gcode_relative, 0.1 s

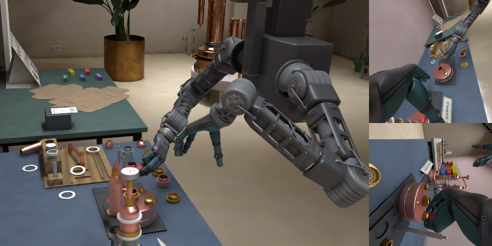R 459 -61 128, 78 -4 -63, 10 99 6, 18, tips 16 32 124, 23 64 125, 7 65 125, -10 43 56. L 390 299 332, 0 0 -100, -58 82 0, 96, tips 15 12 123, 21 -106 124, 4 -106 125, -13 -107 122. Base. Camera 839 1360 851, -33 -88 -35, -94 33 5

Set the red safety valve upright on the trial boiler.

T1 G91 G1 X0.5 Y11.1 Z-1.1 A-0.8 B-1.9 C0.2 S3.1
